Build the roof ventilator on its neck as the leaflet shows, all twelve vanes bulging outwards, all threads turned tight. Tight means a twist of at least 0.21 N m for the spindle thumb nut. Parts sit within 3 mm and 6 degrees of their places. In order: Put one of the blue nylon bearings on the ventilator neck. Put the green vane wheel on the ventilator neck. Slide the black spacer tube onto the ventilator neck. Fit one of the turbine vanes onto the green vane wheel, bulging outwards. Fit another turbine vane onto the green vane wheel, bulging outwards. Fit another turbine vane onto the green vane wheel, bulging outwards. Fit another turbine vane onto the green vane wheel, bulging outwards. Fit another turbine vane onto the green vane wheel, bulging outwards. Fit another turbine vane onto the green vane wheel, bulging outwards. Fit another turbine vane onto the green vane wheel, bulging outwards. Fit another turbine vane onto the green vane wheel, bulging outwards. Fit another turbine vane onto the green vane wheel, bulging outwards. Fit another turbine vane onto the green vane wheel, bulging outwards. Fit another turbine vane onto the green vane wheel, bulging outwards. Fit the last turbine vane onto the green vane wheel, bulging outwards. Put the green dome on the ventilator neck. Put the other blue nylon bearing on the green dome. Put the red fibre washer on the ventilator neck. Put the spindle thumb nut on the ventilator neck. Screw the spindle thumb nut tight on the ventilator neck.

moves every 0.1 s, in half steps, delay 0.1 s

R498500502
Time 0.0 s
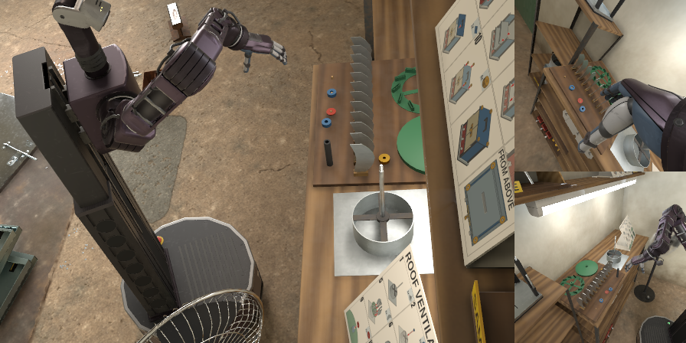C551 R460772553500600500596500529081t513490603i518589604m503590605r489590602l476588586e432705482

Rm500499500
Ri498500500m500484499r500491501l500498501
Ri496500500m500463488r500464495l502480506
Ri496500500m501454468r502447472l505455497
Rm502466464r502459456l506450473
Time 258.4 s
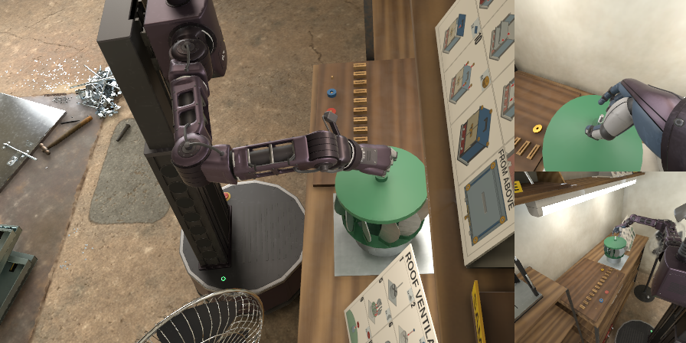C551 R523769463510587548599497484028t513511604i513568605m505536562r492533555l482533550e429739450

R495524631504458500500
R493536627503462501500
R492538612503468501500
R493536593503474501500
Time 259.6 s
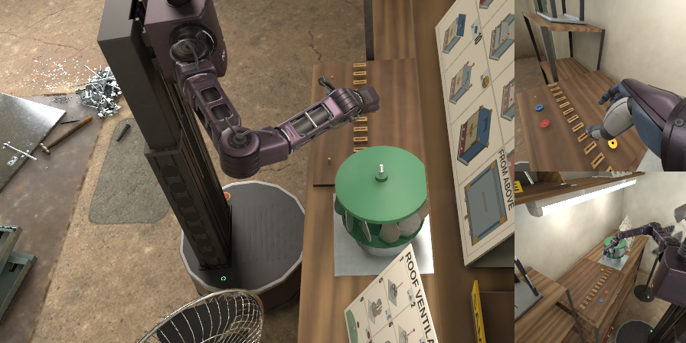C551 R517791526478585547589498545028t513511604i513568605m505536562r492533555l482533550e453745457

R478572626498478501500
R477574625498480501500e580534561
R476576625497482499500e579536570
R475576623497482499500e575538578
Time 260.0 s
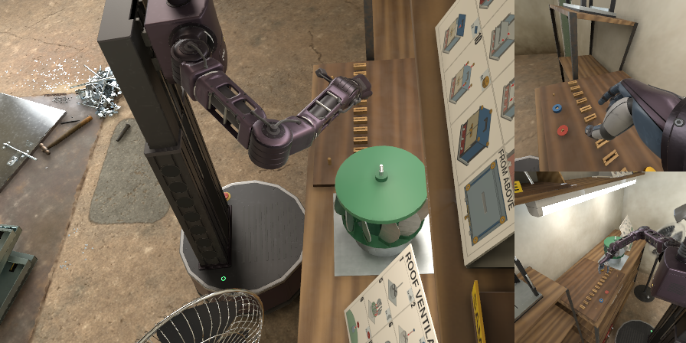C551 R513804550471586542581499558028t513511604i513568605m505536562r492533555l482533550e468751466

R476572616497484499500
R478566605498484501500
R480556583498488501500
R482544552
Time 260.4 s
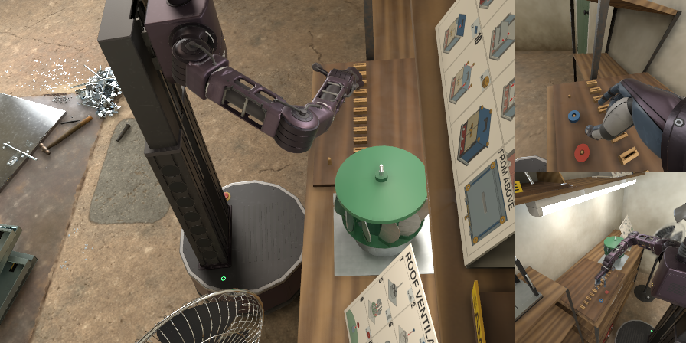C551 R509819572466586537574500568028t513511604i513568605m505536562r492533555l482533550e481759482

R487528527
R492516512499500498500
hold
hold
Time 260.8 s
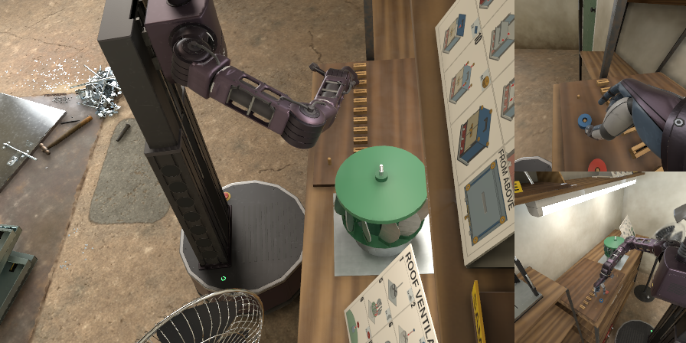C551 R506825579465586536572501570028t513511604i513568605m505536562r492533555l482533550e483765488

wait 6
R498500501
hold
hold
hold
R496510506
R491522510
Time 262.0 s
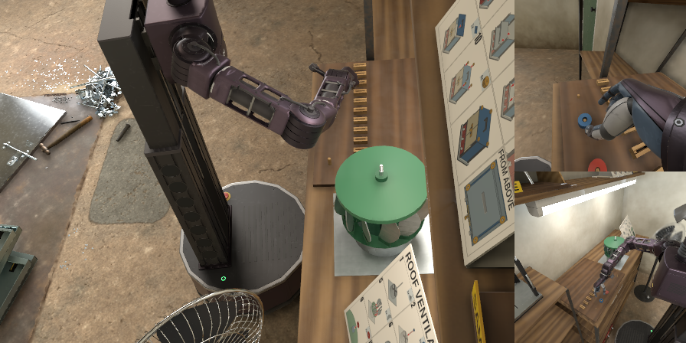C551 R506825579465587536572500570028t513511604i513568605m505536562r492533555l482533550e483765488

R484536515
R480544516t500505500i500495500
R482540515
R488530513t500505500i500495500
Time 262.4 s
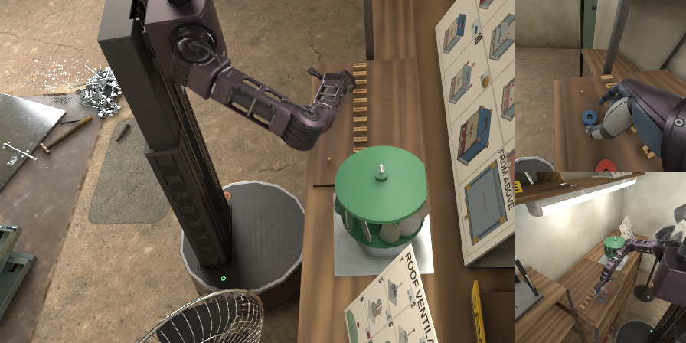C551 R504831581465587536572501570027t513512604i513567605m505536562r492533555l482533550e482770490

R495516508t500504500i500495500
Ri500495500
Rt500503500i500495500
Rt500503501i500494500
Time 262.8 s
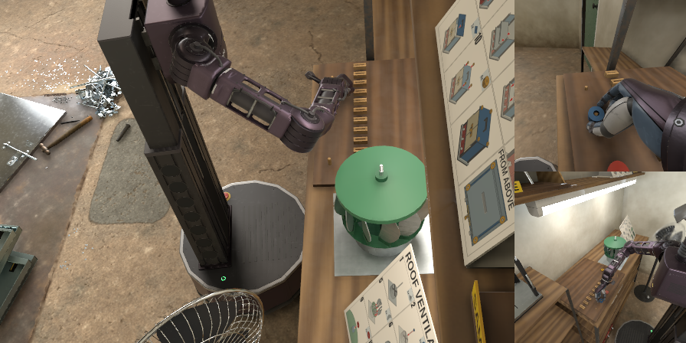C551 R503835583465587536572500570019t513518604i513561606m506536562r492533555l482533550e482773492

Rt500503501i500494500
Rt500504500i500493499
R496502501t500502499i500497499
Rt500507498i501492498m500500499r500500499l500500499
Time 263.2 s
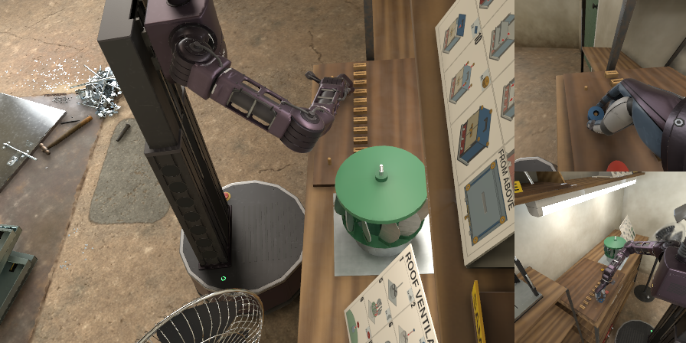C551 R503835583465587536572500570014t513520605i513557606m506536562r492533555l482533550e482773492

Rt500513497i501487497m500500497r500500498l500500498
Rt501516496i502484495r500500497
Ri502484495m500500497l500500498
Rt501515496i503483495m500500497r500500498l500500498
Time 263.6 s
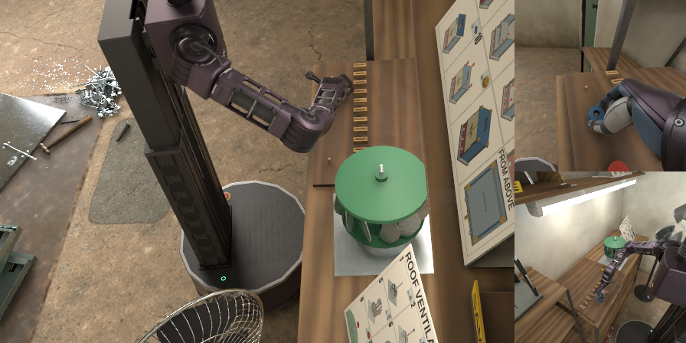C551 R503835583465587536572500570012t513522604i513556606m506536560r492533554l482533548e482773492

Rr500500498
R499492498m500500497r500500498l501500498
R499474496500502500500
R503448480500506500500t500513497i501486496m500500497r500500498l500500498
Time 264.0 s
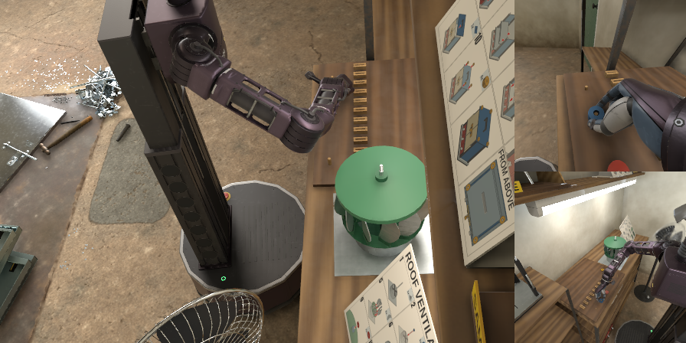C551 R502835582465587536572501570012t513522604i514555606m506536557r492533551l482533546e482773492

R505428453500514500500t500509498i500491497r500500498
R510412425500522500500t500507498i500492498m500501499r500501498l500501499e467444421
R513404405500526500500t500508498e453438411
R513404396500526500500t501510498i502490498l500501499e441432409
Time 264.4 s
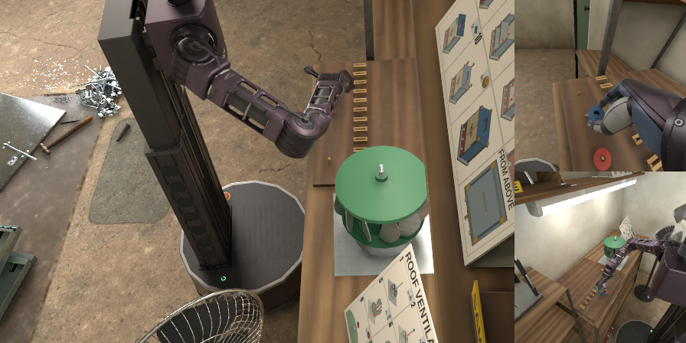C551 R504823574468587538577500563013t513521605i512556605m506537554r492533549l482534544e478766482

R514410392500526500500t501512498i502488497m500501499r500501499e433432416
R513412390500528500500t501513497i502487496
R514414387499528503500t501515496i502485495
R514420392499526503500t501516496i503484495r499501499
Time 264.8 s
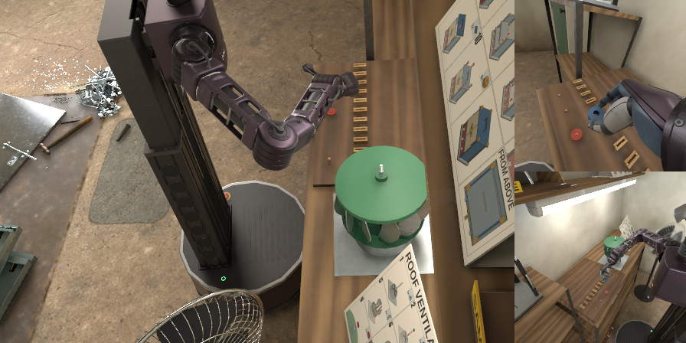C551 R507805554476587544588500548013t513521605i513555606m506538553r492535548l482535543e466754465

R514428402500524500500t501516495
R512438414500520500500i502485495
R511444423500518500500r500501500
R511442418500520500500t500511497i500489497
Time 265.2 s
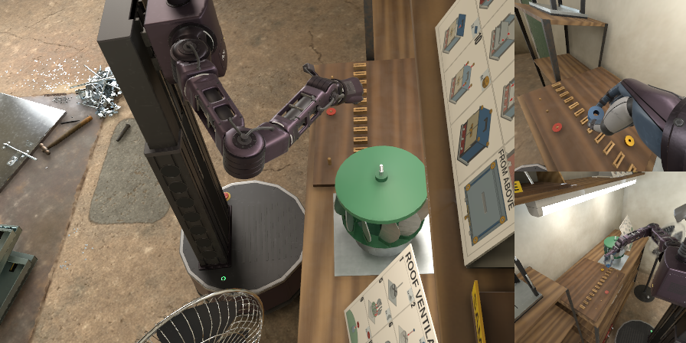C551 R510791534483587547594500533013t513522604i514555606m506538553r491535547l482535543e451745456

R513438407498524501500t500507498i501493498
R516434391498526501500m500499501
R517434382500528500500r500500501
R518436375500528500500l500500501
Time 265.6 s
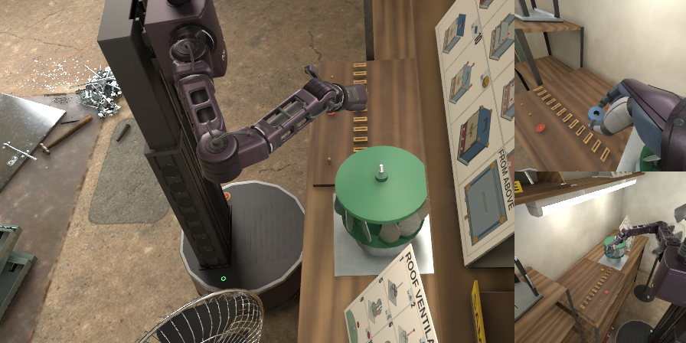C551 R513779516490587549598501519013t513521604i513556605m506538553r491536547l482535543e439741452

R519442371500530500500m500500501
R519452371498528501500t500510498i501491498
R519464366498530501500t500511498i501489497m500501500r500500499l500500499
R519478362497530499500t501513497i502488497
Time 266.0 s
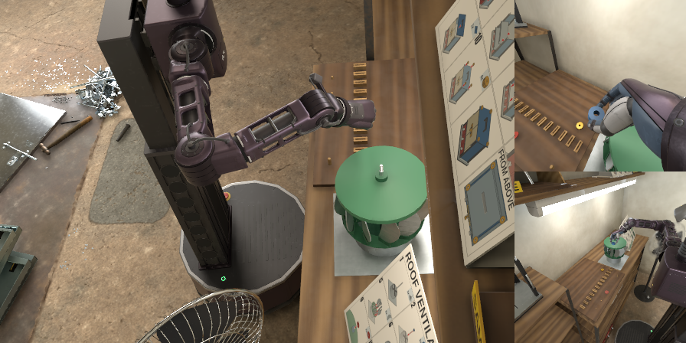C551 R517768491500586550600501500013t513521604i513556605m506537554r492536548l482535544e430739450

R519492362499528498500t501514497i502486496m500500499
R517500373499526498500t501515496i502485495
R516506391498522501500t501516496i502484495
R513508422498518501500
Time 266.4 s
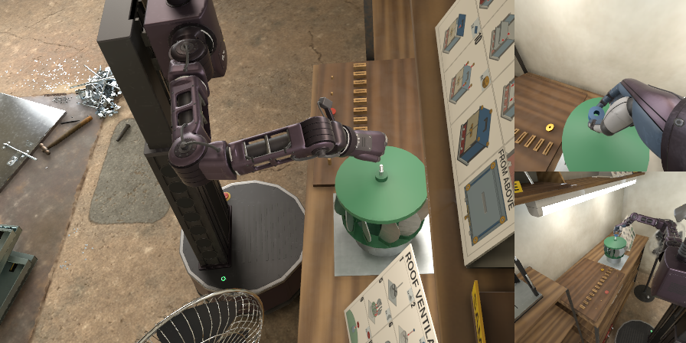C551 R521765464509586550598500481012t513522604i512555605m506538553r492536547l481535543e428739450

R508512454
R504510481498506501500
R502508495t501511497i502489497
Rt500507498i501493498
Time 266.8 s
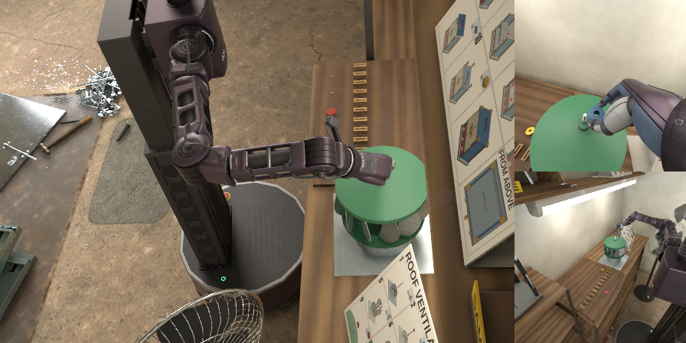C551 R522767453513587548596500473012t513522605i512555605m506537553r492536547l481535543e429739450

R501502502
Rm500500501r500500501l501500501
hold
hold
hold
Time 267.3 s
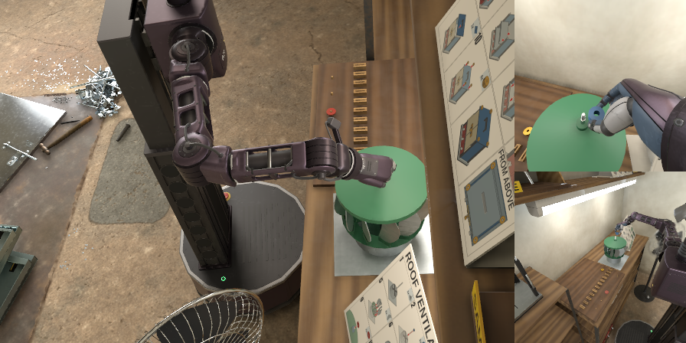C551 R523768452513587548596501473013t513521604i512556605m506537554r492536548l482535544e429739450

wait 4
R500498504
hold
hold
hold
R503500514
R506502526502500499500
R509502535
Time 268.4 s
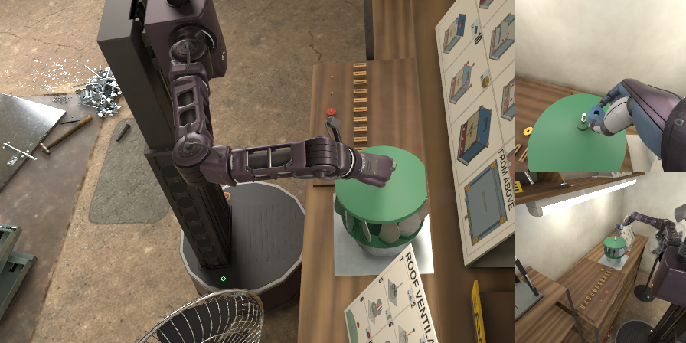C551 R523768453513587548596501473013t513521604i512556605m506537554r492536548l482535544e429739450

R506502532
R504502522
R502504510
R499506503
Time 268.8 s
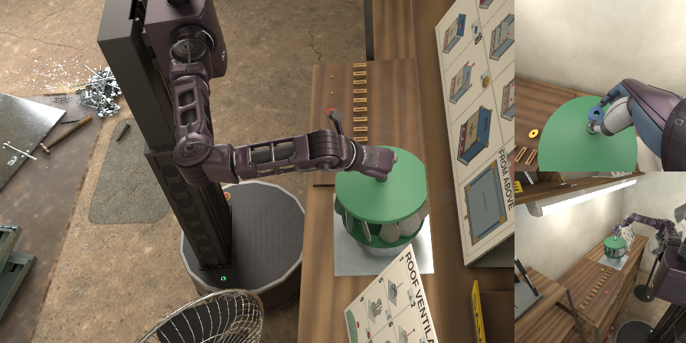C551 R524769459513586549596500473013t513521604i512556605m506537554r492536548l482535544e430739450

R499506503
R499506503
R501508502
R501516502
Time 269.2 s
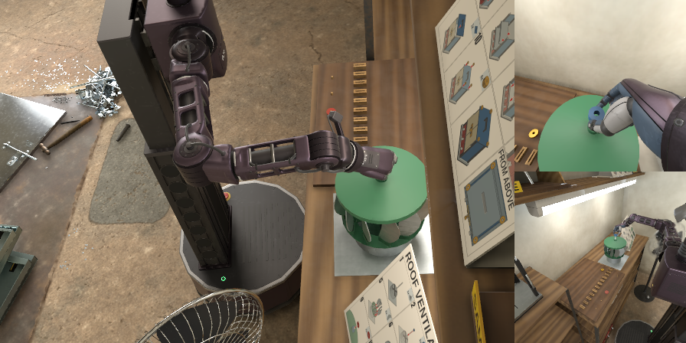C551 R524770459513586549596501473013t513521604i512556605m506537554r492536548l482535544e429739450

R499522503
R499526503
R499522503
R499516503
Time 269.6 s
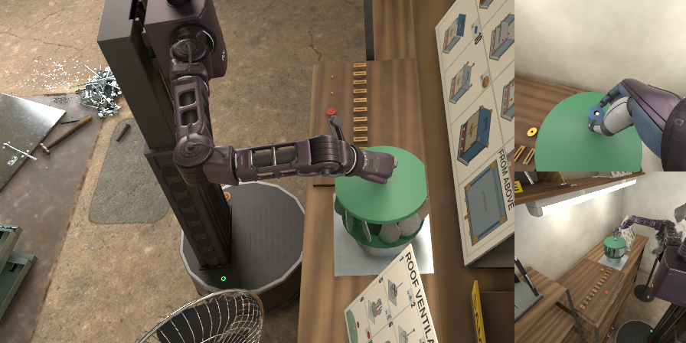C551 R524774458513586549596500473013t513521604i512556605m506537554r492536548l482535544e429740450

hold
hold
hold
R500508504
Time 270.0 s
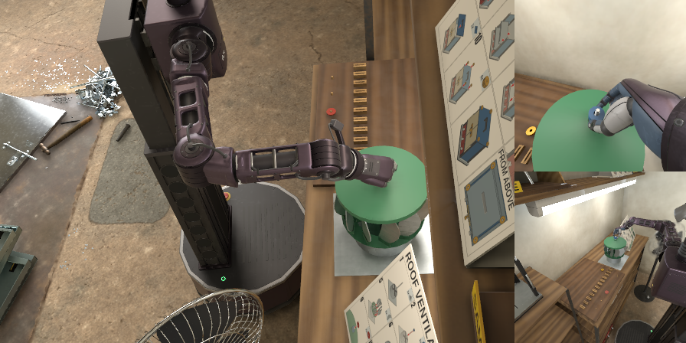C551 R524776458513586549596500473013t512521604i512556605m506537554r492536548l482535544e429740450

R500514504t500506499i501494499
R500514504t500502500i500498500
Rt500499500i500501500
Rt500497500i500503500
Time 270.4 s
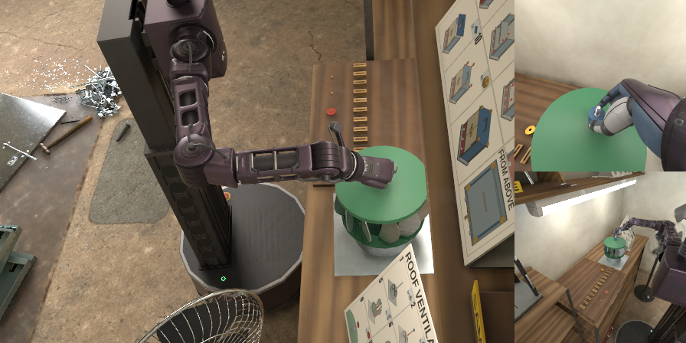C551 R524778458513586549596500473014t512521604i512557605m506537554r492536548l482535544e429740450

Rt500495500i500505500
Rt501490500i500510500m500499504r500500501l500499502
Rt501493500m500499506r500498505l500498503
Rm500499506l501498503
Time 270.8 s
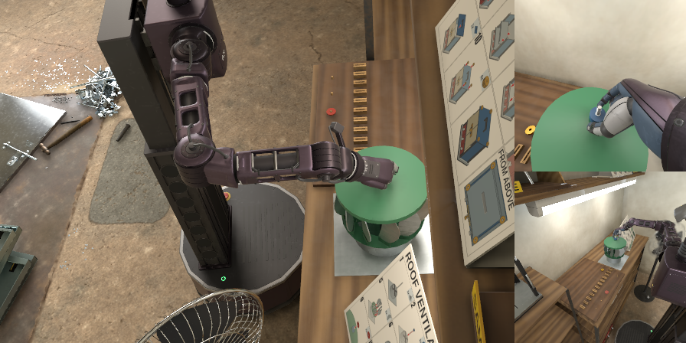C551 R524778459513586549596501473022t512515604i512563606m506537555r492536549l482534544e429740450

Rr500500503l501499502
Rm499500502r500500502
Rr500500502l500500501
Rm500501501l500500501
Rl500500501
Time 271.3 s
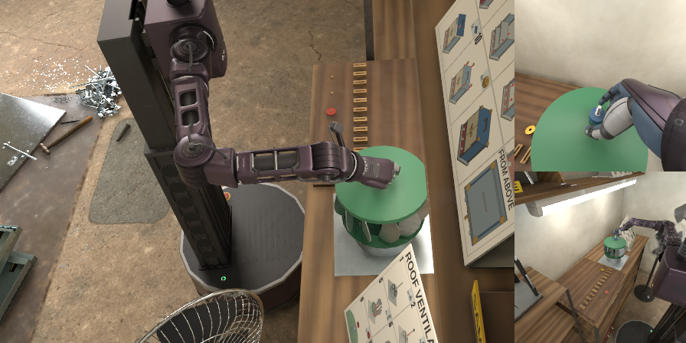C551 R524778459513586549596501473029t513511604i512568605m505537562r492534555l482532548e429740450

Rm500500501r500500501l500500501
R500496500l500500501
R498486494
R496474489
R494466485
R494468485
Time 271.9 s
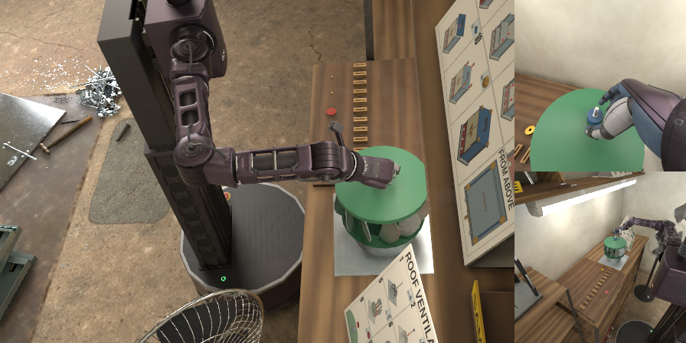C551 R524776457513586549596500473029t513511604i512568605m505536563r492534555l482532549e429740450

R496478491
hold
hold
hold
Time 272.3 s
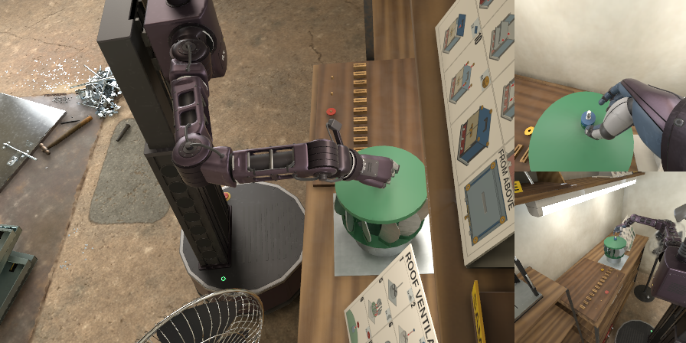C551 R523772455513586549596500473029t513511604i512568605m505536563r492534555l482532550e429740450

Rt500499500i500501500
Rt500495501i500506501
Rt500487501i500514500
Rt500482499i501517498
R499498503t500485498i501514498
Rt500491498
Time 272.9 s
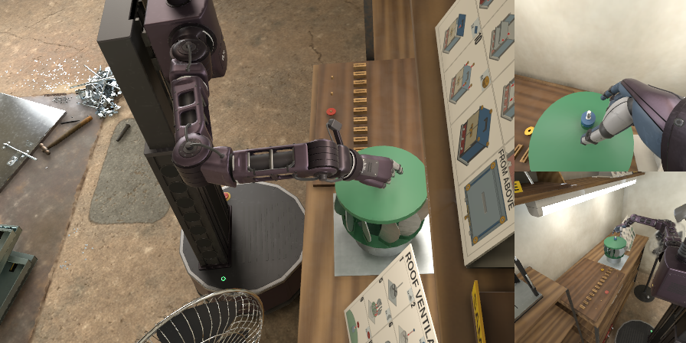C551 R523772455513586549596500473052t513496605i513584605m505536563r492534555l482532550e429740450

hold
hold
hold
R500494522495494498500t500508501i499490499
R498492544490486495500t500511497i500483491
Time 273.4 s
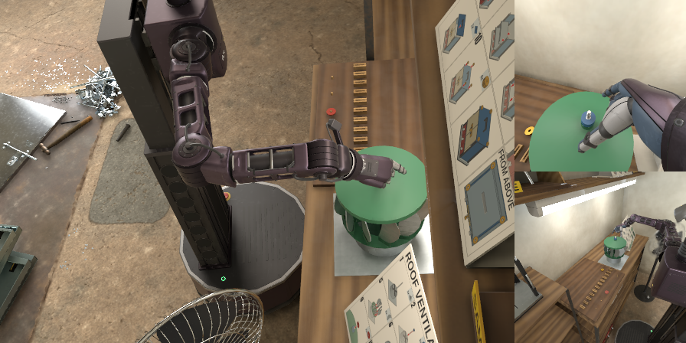C551 R523772455513586548596500473060t513490603i513588604m505536563r492534555l482532550e429740450

R491498576484476493500t500512493i500484487
R481510602484466491500t500512487i500490489
R474520622483456489500t500511489i500497495
R471526631483452489500t500507494i500497499
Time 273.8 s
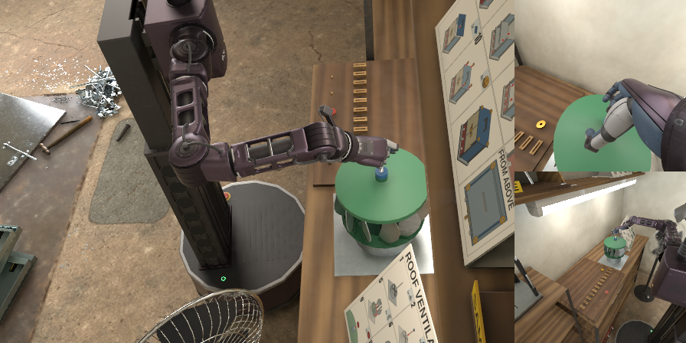C551 R521772470510590542599494490033t513507595i513568592m505536563r492534555l482532550e427739450

R474526626486454491500t500503498i500497500
R476524614488458492500t500502499i500499500
R477522597490464491500t500505499i500497499m500500499r500500499
R480522591491468493500t500502500i500498500r500499500
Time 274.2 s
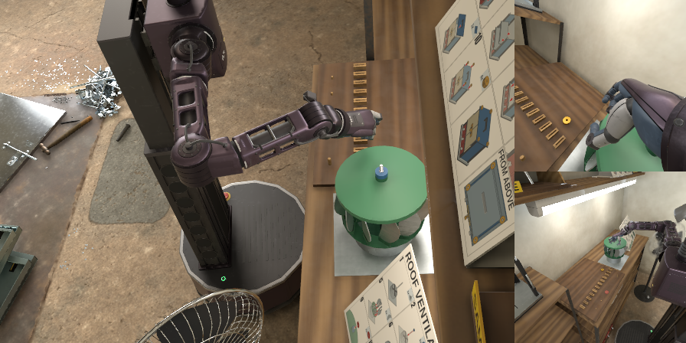C551 R516777492504594535597488520026t513513591i513566591m505536563r492534555l482532550e428740450

R478528599488464492500t500504499i500495499m500500498r500500499l500501499
R476534614486458492500t500499500i500501500m500500501r500500501l500500501
R472544627484452491500m500500501l500500501
R470552634484450491500e575520516
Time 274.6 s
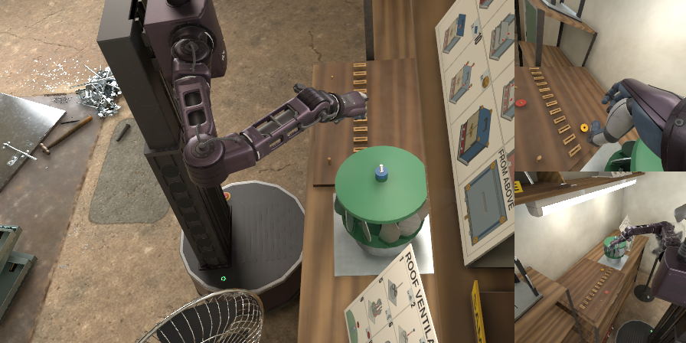C551 R511783511502596528588485545022t513515590i514563591m505536562r492534555l482533550e434742451

R469562632484448491500e588526528
R474566626484448491500e596530538
R474578622483450494500
R476586614483452494500
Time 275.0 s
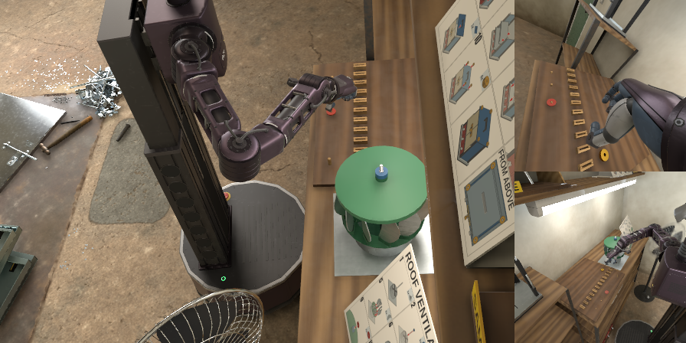C551 R506795535500599517567488573024t513514590i513565591m505536562r492534556l482533550e450747456

R476594610483452496500
R478596603483454496500
R481590591484458498500
R482582576487466499500
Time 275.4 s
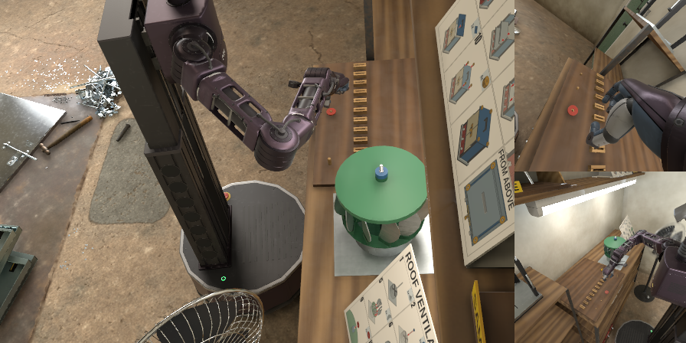C551 R501813555499600505541496591024t513514590i513565591m505536562r492534556l482533550e468757468

R489562549491478499500e538526548
R493542526e516518526
R497522508499496498500
R497510503
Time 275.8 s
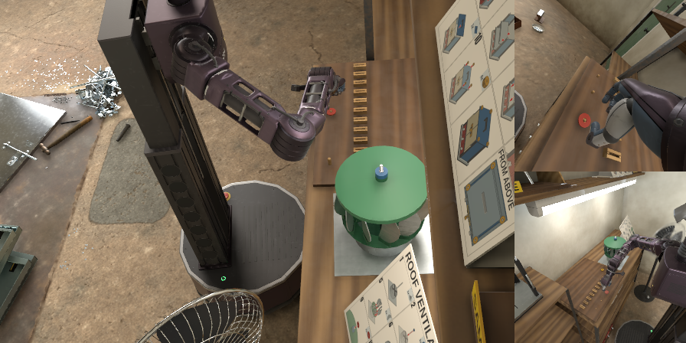C551 R500825564499600500528500596024t513514590i513565591m505536562r492534556l482533550e477764479

R499504503
hold
hold
hold
hold
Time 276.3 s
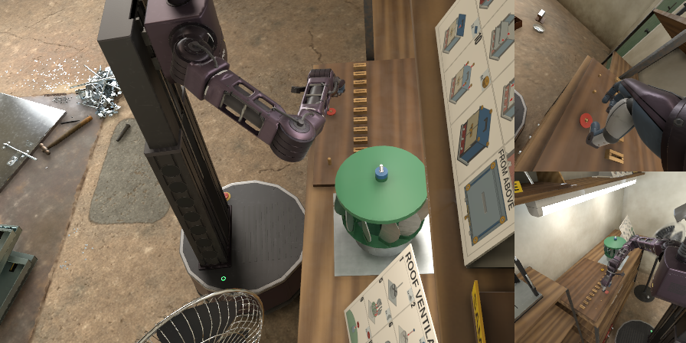C551 R500826564500600500527500596024t513514590i513565591m505536562r492534556l482533550e477765480

hold
hold
R498500501
hold
hold
R498498501
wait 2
R500512500
R500526500
R499538498
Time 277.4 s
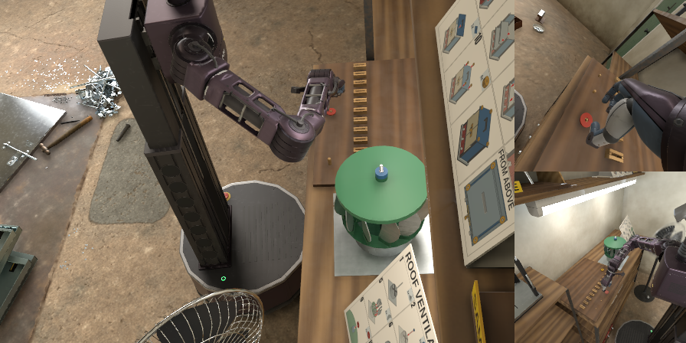C551 R500826563500600500527500596024t513514590i513565591m505536562r492534556l482533550e476765479

R499540498
R500534500
R500526500t501505500i501496501
R499520503
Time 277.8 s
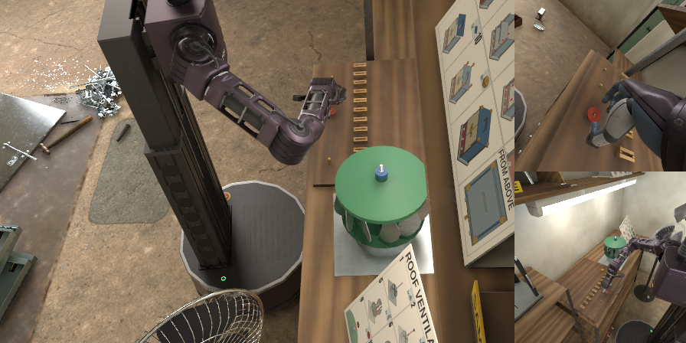C551 R500833563499600500527500596024t513514590i513565591m505536562r492534556l482533550e476769480

R498516501i500495500
Ri500495500
Ri500495500
R499500503t500502500i500495500
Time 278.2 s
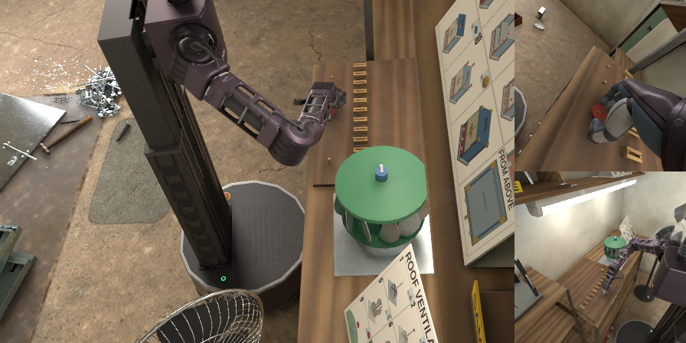C551 R500836563500600500527500596016t514519590i514559591m505536562r492534556l482533550e475770481

Rt500503500i500495500
Rt500504500i500499500
Rt500504500i500501500
Rt500501499i500497499r500500499
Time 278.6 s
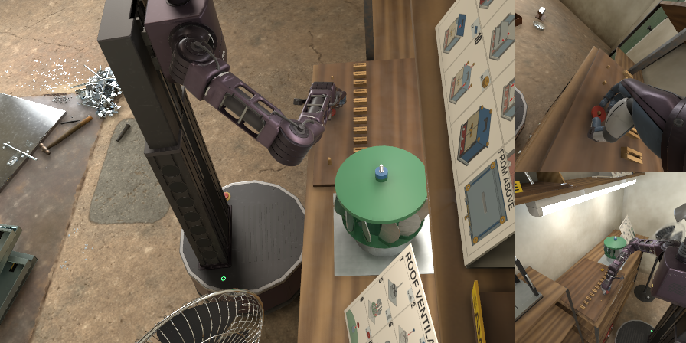C551 R500836563500600500527500596013t514521591i514556592m505536562r492534556l482533550e475770481

Rt500502499i501494498m500500498r500500497l501500498
Rm500500497
Rt500503499i501494498r500500497l501500498
Rm500500497l500500498
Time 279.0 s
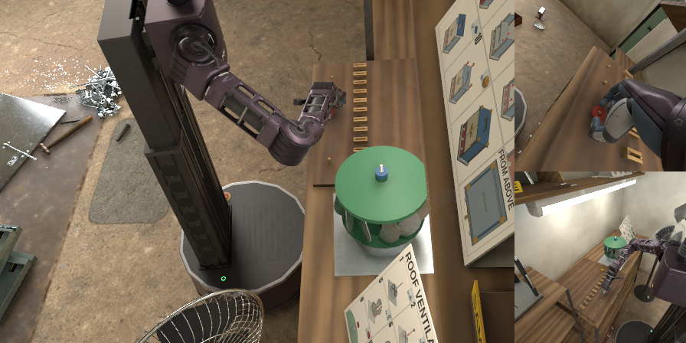C551 R500836563500600500527500596012t514521591i514555592m505536560r492534554l482533549e475770481

Rr500500498l500500498
Rm500500497r500500498l500500498
hold
Rm500500498r500500498l500501498
R500498500
R500492500
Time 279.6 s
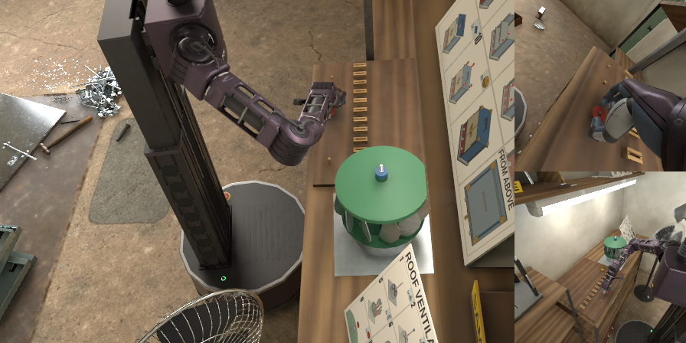C551 R500836563500600500527500596012t514521591i514555592m505537556r492534550l482533545e475770481

R500484500m500501499r500501499l500501499
R498480501
R499478503
R499478503
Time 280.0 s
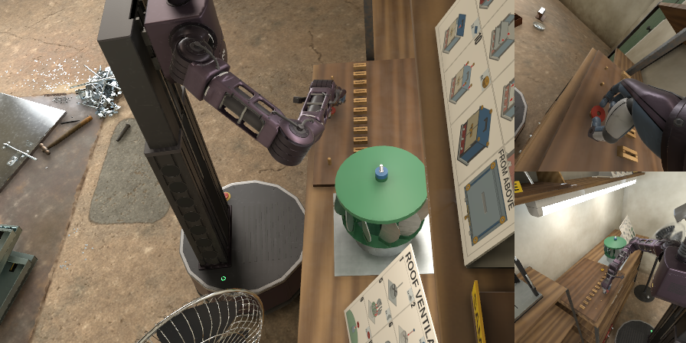C551 R500834563500600500527500596012t514522591i514555592m505537555r492535549l482534544e475769480

R500482504
hold
hold
hold
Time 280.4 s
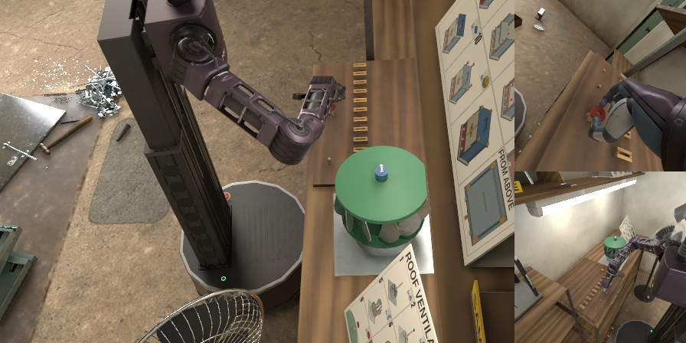C551 R500831563500600500527500596012t514522591i514555592m505537555r492535549l482534544e476768480

R500480500
R500460496
R506436476500504500500
R510422453498508501500
R518406429498516501500
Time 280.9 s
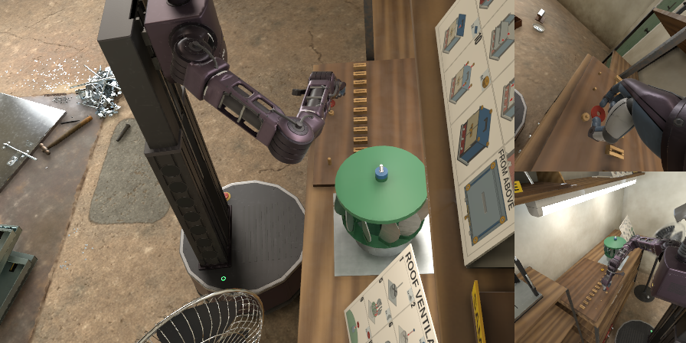C551 R500825561500600500528500596012t514522591i514555592m505537555r492535549l482534544e475764478

R520400413498520501500
R523400403498528501500
R523404399498532501500e431436439
R523412399499534503500e431446449
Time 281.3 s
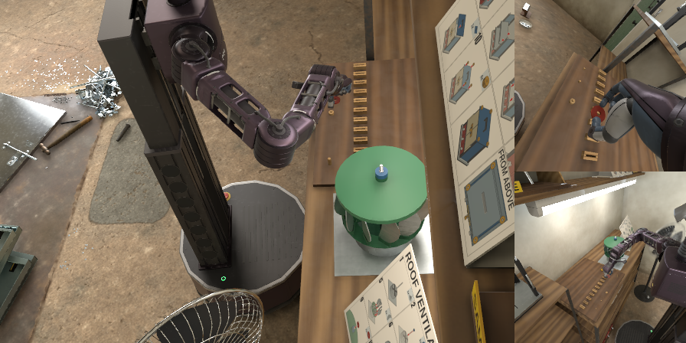C551 R504807545499600499540501592012t514522591i514555592m505537555r492535549l482534544e467752466

R523418403498534501500e432456458
R521428415498530501500e439466465
R517440427498528501500
R516446431498526501500
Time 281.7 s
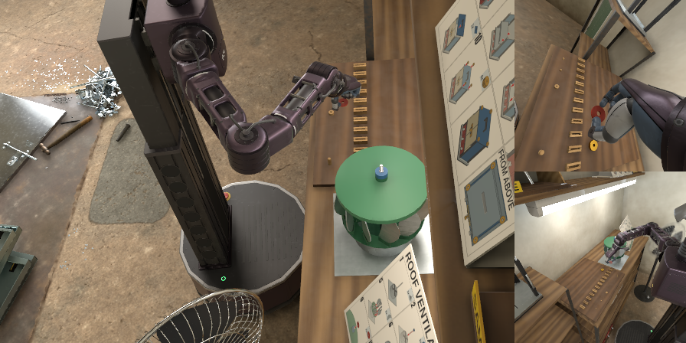C551 R509790526499600499559502580012t514522591i514555592m505537555r492535549l482534544e454743457

R519446426498528501500
R521440410498532501500
R524436394500538500500
R527436380499542498500
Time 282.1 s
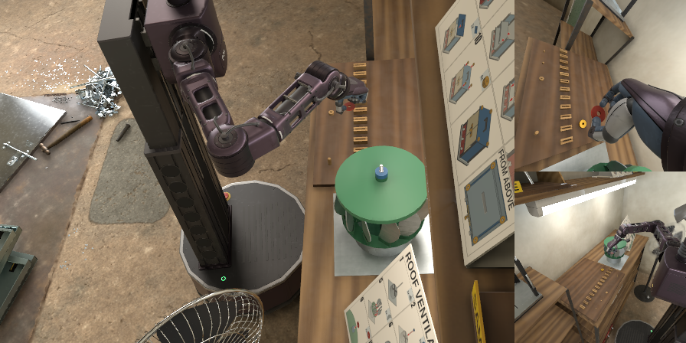C551 R512780511498600499573503568012t514522591i514555592m505537555r492535549l482534544e446740454

R527446376497544499500
R529458371497544499500
R529474369500546500500
R530488366499546498500
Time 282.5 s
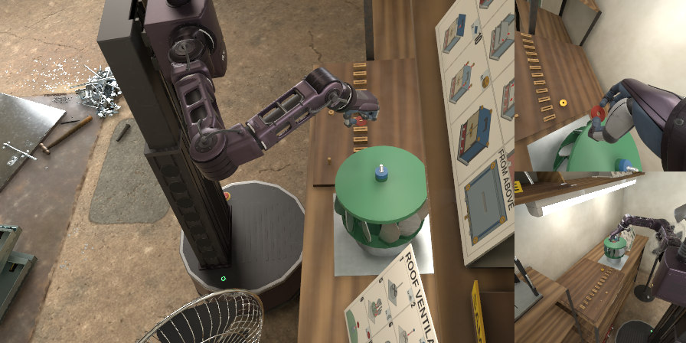C551 R518769487498600499590502544012t514522591i514555592m505537555r492535549l482534544e438738452

R529500369499544498500
R526506383497538497500
R521508404499530498500
R515510439497520499500t501504498r499501499
